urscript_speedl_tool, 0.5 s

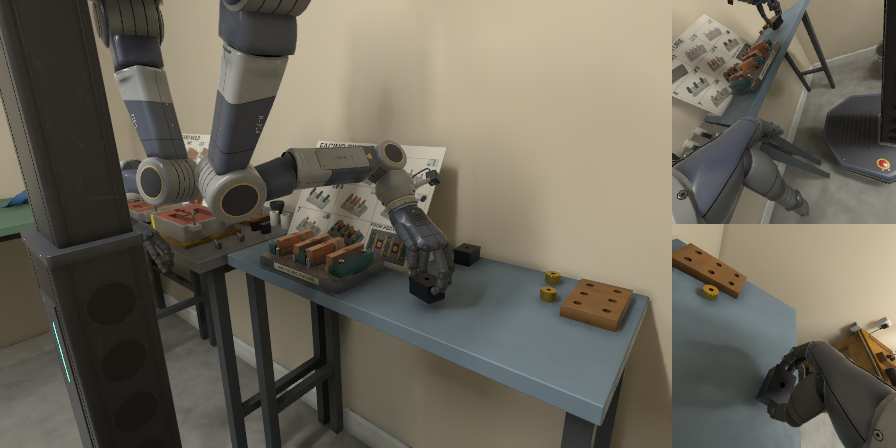R 155 328 685, 0 100 0, 49 0 -87, 48, tips 15 14 124, 24 78 125, 6 78 126, -10 41 57, -21 41 52. L -479 366 887, 0 100 0, -100 0 -1, 96, tips 15 12 123, 21 -106 124, 4 -106 125, -13 -107 122, -28 -104 102. Base. Camera 1203, -1 30 96, 100 4 0

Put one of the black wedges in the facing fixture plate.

speedl(in_tool([-0.015, -0.051, -0.123, 0.01, 0.00, -0.49]), a=5) # right
rq_move(167) # right
set_thumb([0.000, 0.000, 0.000]) # right
set_index([0.000, 0.000, 0.000]) # right
set_middle([0.001, -0.002, -0.002]) # right
set_ring([0.000, 0.002, -0.002]) # right
set_little([0.000, 0.000, 0.000]) # right
speedl(in_tool([0.000, 0.000, 0.000, 0.00, 0.00, 0.00]), a=5) # left
rq_move(0) # left
set_thumb([0.000, 0.000, 0.000]) # left
set_index([0.000, 0.000, 0.000]) # left
set_middle([0.000, 0.000, 0.000]) # left
set_ring([0.000, 0.000, 0.000]) # left
set_little([0.000, 0.000, 0.000]) # left
set_base([0.000, 0.000, 0.000])
